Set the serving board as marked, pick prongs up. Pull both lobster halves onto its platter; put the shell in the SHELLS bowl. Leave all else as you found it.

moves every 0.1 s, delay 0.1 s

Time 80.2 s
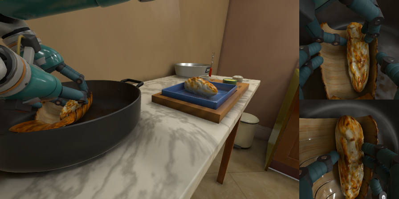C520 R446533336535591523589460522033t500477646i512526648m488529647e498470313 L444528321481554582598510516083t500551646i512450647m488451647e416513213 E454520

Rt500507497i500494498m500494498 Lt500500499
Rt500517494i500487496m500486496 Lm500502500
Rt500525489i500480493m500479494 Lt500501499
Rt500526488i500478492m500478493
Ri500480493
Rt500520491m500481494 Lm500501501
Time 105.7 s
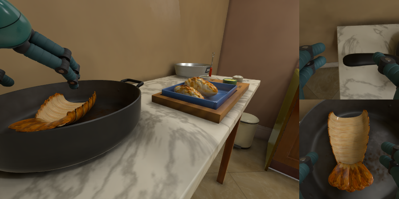C520 R449516309489573567599500516096t500442646i512556647m488556647e508449316 L394489250451564559577500564073t500546645i512456647m488456647e393493160 E454520

R498535508496500499500
R498531507498500500500
R499526505499500500500
R500519503499500500500
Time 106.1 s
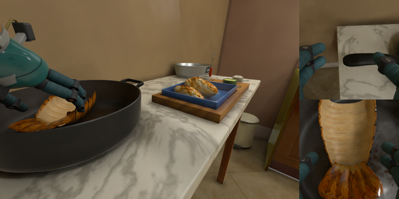C520 R448530312490576564599500516096t500442646i512556647m488556647e507457318 L394489250451564559577500564073t500546645i512456647m488456647e393493160 E454520

R500514502
hold
R500501501
hold
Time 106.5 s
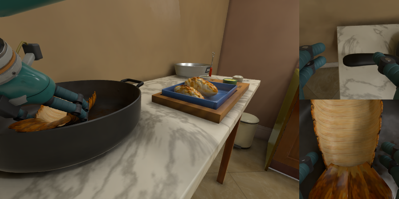C520 R448535313490577563599500516096t500442646i512556647m488556647e507459318 L394489250451564559577500564073t500546645i512456647m488456647e393493160 E454520

R500500500
Rt500505500i500496500m500497500
Rt500506500
Ri500496500m500496500
Ri500496500m500496500
Ri500495500m500496500
